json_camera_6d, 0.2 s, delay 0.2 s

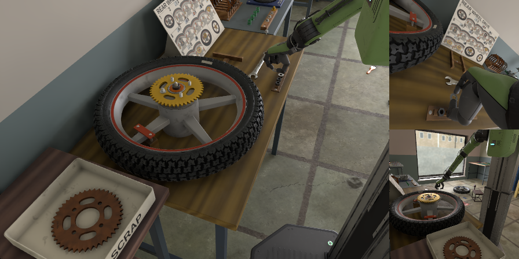R 310 -226 1222, 9 70 71, -66 -49 57, 7, tips 18 31 107, 18 61 108, 6 44 64, -10 42 58. Base. Camera 777, -6 -71 -70
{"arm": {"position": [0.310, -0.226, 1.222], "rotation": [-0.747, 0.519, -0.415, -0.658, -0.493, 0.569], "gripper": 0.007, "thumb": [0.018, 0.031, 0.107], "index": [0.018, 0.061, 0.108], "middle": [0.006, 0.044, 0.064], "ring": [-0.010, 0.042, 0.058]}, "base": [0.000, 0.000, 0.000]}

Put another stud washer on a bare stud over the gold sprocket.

{"arm": {"position": [0.236, -0.228, 1.160], "rotation": [-0.732, 0.526, -0.433, -0.679, -0.517, 0.521], "gripper": 0.000, "thumb": [0.018, 0.034, 0.105], "index": [0.019, 0.057, 0.106], "middle": [0.006, 0.045, 0.064], "ring": [-0.010, 0.041, 0.058]}, "base": [0.000, 0.000, 0.000]}
